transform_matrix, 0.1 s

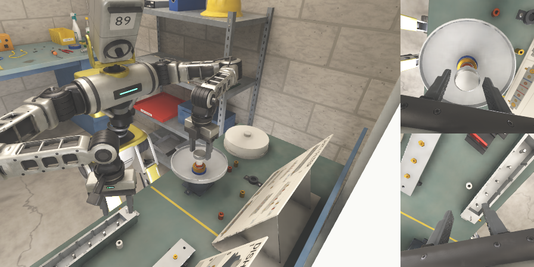R 389 -256 133, 0 0 -100, -65 -76 0, 54. L 403 68 156, 0 0 -100, 100 1 0, 60. Base. Camera 824 -459 668, -53 65 -54, 76 65 4
right matrix: 0.761 -0.649 0.002 0.389 -0.649 -0.761 0.003 -0.256 -0.001 -0.003 -1.000 0.133; gripper: 0.054
left matrix: -0.013 1.000 0.001 0.403 1.000 0.013 0.004 0.068 0.004 0.001 -1.000 0.156; gripper: 0.060
base: 0.000 0.000 0.000

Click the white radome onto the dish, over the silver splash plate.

right matrix: 0.760 -0.649 0.001 0.388 -0.649 -0.760 0.003 -0.256 -0.001 -0.003 -1.000 0.133
left matrix: -0.014 1.000 0.001 0.403 1.000 0.014 0.004 0.087 0.004 0.002 -1.000 0.178
